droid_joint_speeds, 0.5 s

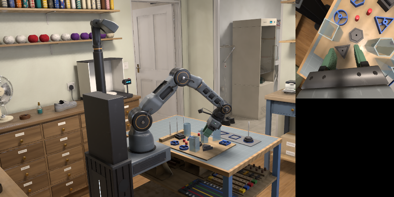R joints 26 42 91 12 79 17, 449 -142 107, -37 41 -84, 74 67 0, 49. Torso joints 555. Base. Camera -852 -1131 695, 64 74 -22, 75 -66 -6

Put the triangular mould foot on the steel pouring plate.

[-0.15, 0.08, 0.02, -0.40, 0.00, -0.56, 0.48, 0.000, 0.000, 0.000, 0.000]
